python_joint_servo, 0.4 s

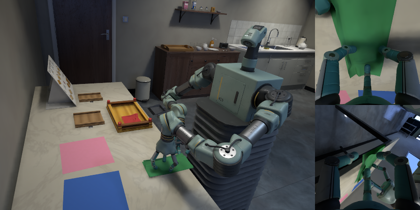R joints 26 45 -65 138 49 -58 26, 325 -15 13, 29 75 -60, 22 56 80, 50, tips 0 -33 146, 28 17 146, -28 16 146. L joints 69 20 -81 101 109 -116 56, 456 47 15, 0 0 -100, -48 88 0, 60, tips 0 38 147, 33 -19 147, -32 -19 147. Torso joints 340. Base. Camera 867 716 693, -42 -80 -43, -90 42 9
right.servo_j([0.445, 0.785, -1.130, 2.405, 0.854, -1.008, 0.460])
right.gripper.move(0.050)
right.move_thumb(0.000, -0.033, 0.146)
right.move_index(0.028, 0.017, 0.146)
right.move_middle(-0.028, 0.016, 0.146)
left.servo_j([1.201, 0.354, -1.422, 1.769, 1.903, -2.020, 0.976])
left.gripper.move(0.060)
left.move_thumb(0.000, 0.038, 0.147)
left.move_index(0.033, -0.019, 0.147)
left.move_middle(-0.032, -0.019, 0.147)
torso.move(0.340)
base.move(0.000, 0.000, 0.000)

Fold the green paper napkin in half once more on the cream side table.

right.servo_j([0.464, 0.679, -1.145, 2.380, 0.841, -1.100, 0.517])
right.gripper.move(0.042)
right.move_thumb(0.000, -0.029, 0.146)
right.move_index(0.024, 0.015, 0.146)
right.move_middle(-0.024, 0.014, 0.146)
left.servo_j([1.199, 0.353, -1.424, 1.767, 1.903, -2.020, 0.976])
left.gripper.move(0.061)
left.move_index(0.035, -0.019, 0.147)
left.move_middle(-0.034, -0.019, 0.147)
